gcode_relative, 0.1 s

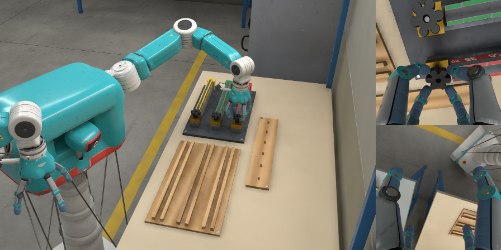R 375 -294 1145, 0 -1 -100, 0 100 -1, 126, tips 0 -73 123, 72 0 123, 0 72 123, -72 0 123. L 376 559 947, -2 0 -100, -88 48 2, 38, tips 0 26 123, 26 0 123, 0 -26 123, -25 0 123. Base. Camera 1140 -657 1871, -53 63 -56, 77 64 0

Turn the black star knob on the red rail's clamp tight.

T2 G91 G1 X-0.1 Y0.4 Z0.1 A0.1 B0.0 C-8.7 S20.3
T2 M100 (ring) -3.3 0.0 0.1
